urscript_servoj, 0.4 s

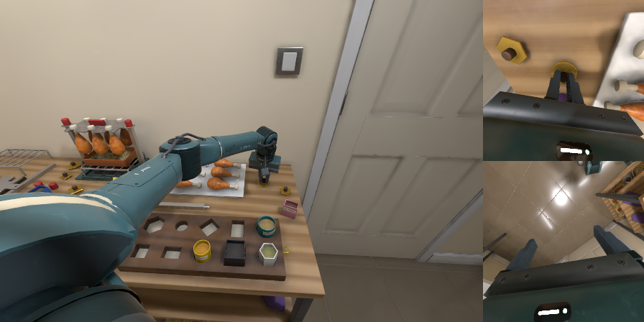R joints 143 81 -111 111 -70 116 -146, 330 -399 330, 0 0 -100, 0 100 0, 110. L joints 75 29 -83 45 -104 73 -147, 644 310 26, 16 4 -99, -27 96 0, 13. Torso joints 337. Base. Head 34 34. Camera 102 50 523, 68 46 -57, 56 -83 0
servoj([2.4947, 1.4101, -1.9422, 1.9451, -1.2224, 2.0179, -2.5533]) # right
rq_move(0) # right
servoj([1.3105, 0.5117, -1.4475, 0.7933, -1.8185, 1.2666, -2.5632]) # left
rq_move(224) # left
set_torso([0.337])
set_base([0.000, 0.000, 0.0000])
set_head([0.5993, 0.6018])

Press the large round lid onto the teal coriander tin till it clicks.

servoj([1.3896, 0.6047, -1.4409, 0.9993, -1.8120, 1.3805, -2.4627]) # left
rq_move(255) # left
